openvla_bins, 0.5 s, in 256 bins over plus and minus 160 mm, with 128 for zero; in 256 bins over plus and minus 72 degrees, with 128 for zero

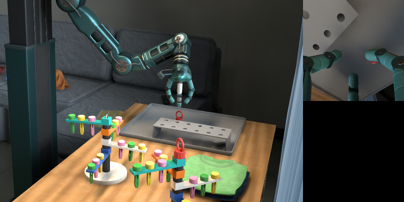R 115 0 1810, -2 95 32, 8 -32 94, 47, tips 0 -32 152, 28 16 153, -27 16 153. Base. Camera 702, 5 -95 -32

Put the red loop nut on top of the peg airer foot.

135 137 190 127 128 130 81 128 128 128 128 128 128 128 128 128 128 128 128
